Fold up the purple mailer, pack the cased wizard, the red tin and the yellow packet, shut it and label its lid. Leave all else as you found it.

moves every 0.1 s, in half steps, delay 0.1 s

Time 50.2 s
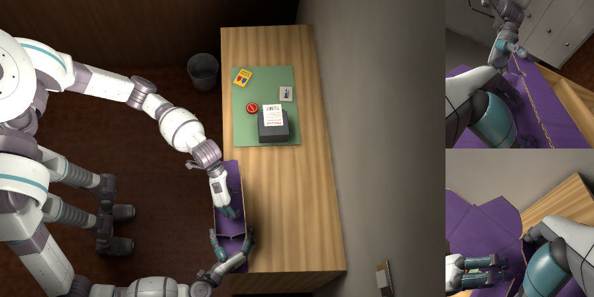C565 R494887339495522597600504505118t523487651i531627654m506624655e358870283 L496886369542591498492506600061t531482654i531398656m505404654e403862480

Rt499512503i499493502 L473476570481478525500t492483498i498511499m501504500
Rt499513503i499491502 L478490574479474521500t494501500i499502500m500499500
Rt499515503m500496500 L480494575478472519500i499501500
Ri498493502 L485496565478472517500
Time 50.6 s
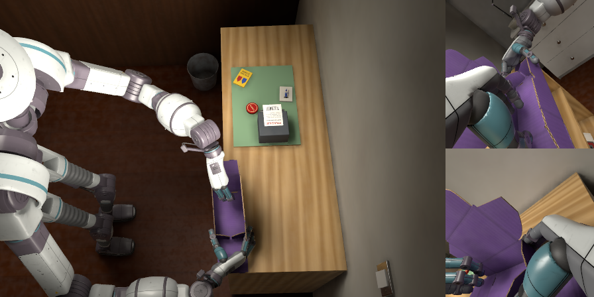C565 R494887339495523597600504504119t522485651i531628654m506623655e358870283 L490879382527596491478515596046t523472653i530404655m506406654e396863489

L493500551478472517500i500501500m500499500
L500504540478472517500
L503504534478472517500
L503506534478472517500
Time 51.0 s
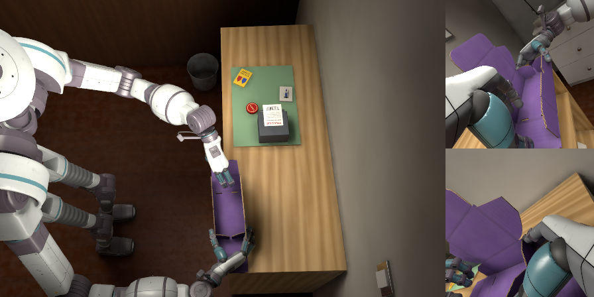C565 R494887339495523597600504505119t522487651i531629654m506623655e358870283 L487878393519596480457526586057t522481654i530403655m505403654e385866496

L503506534478472517500
L503506534478472517500
Rt498513503m500495501 L502504532478472517500
L510506529478474517500t500501500i500499500m500499500
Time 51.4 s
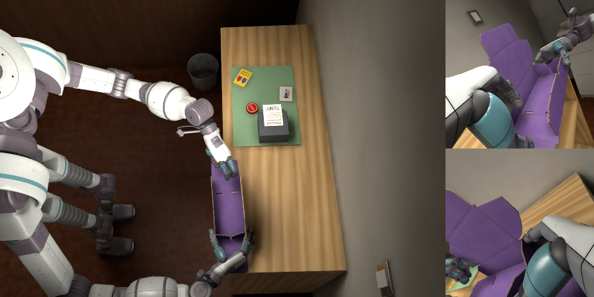C565 R494887339495523597600504505119t522487651i531629654m506623655e358870283 L488878400512594468438532571057t522481654i530403655m505403654e377869496

L519508524480474517500
L536508515480472517500
L549508507478472515500e498520454
L559510504478472515500e507520447
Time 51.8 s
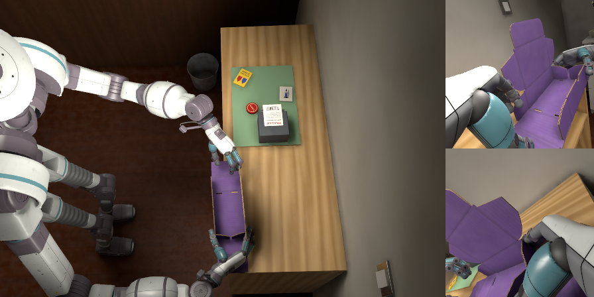C565 R494887339495523597600504504119t522485651i530628654m506623656e358870282 L491878404508589456422533553059t521481654i530402655m505402654e372873493

L561512502478472517500e511516446
L563510501480472517500e515512445
L561510500480472515500e515510445
L561510500480472515500
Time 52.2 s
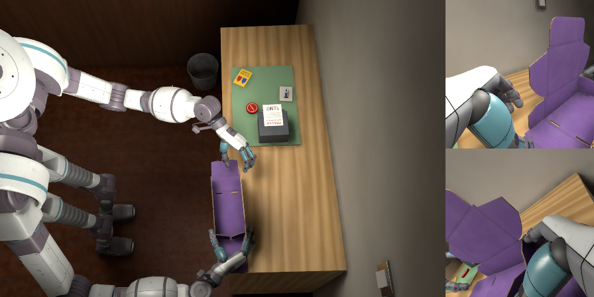C565 R494887339495523597600504504119t522485651i530628654m506623656e358870282 L503880404507582443410530532059t521481654i530402655m505402654e374876483

L561510500480472515500
L560510498480470517500e520504453
L555512492480470517500e520500469
L545512476480470515500e517500479
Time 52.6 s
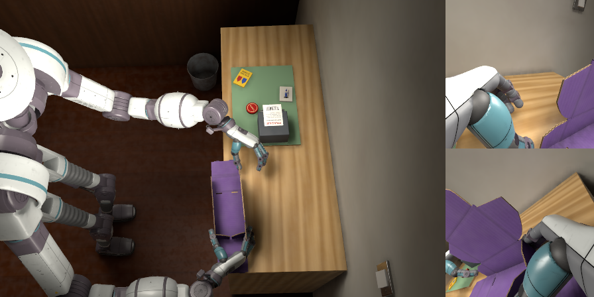C565 R494887339495523597600504504119t522485651i531628654m506623656e358870283 L515881404510573433403522509059t521481654i530402655m505402654e378877473

L530512451480472515500e509502479
L515510449484478512500e503504477
L506504469e500502486
L501502492
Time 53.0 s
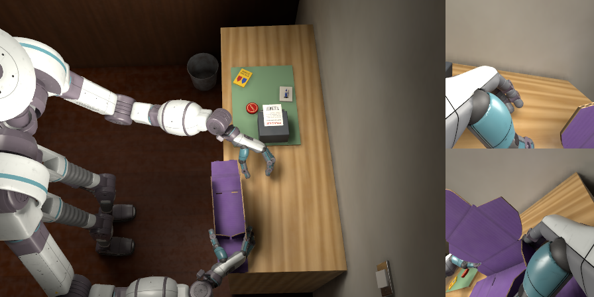C565 R494887339495523597600504504119t522485651i531628654m506623656e358870282 L522883396515565425401511489059t521481654i530402655m505402654e381877468

hold
hold
hold
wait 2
Ri498494501m500495500 L502502500
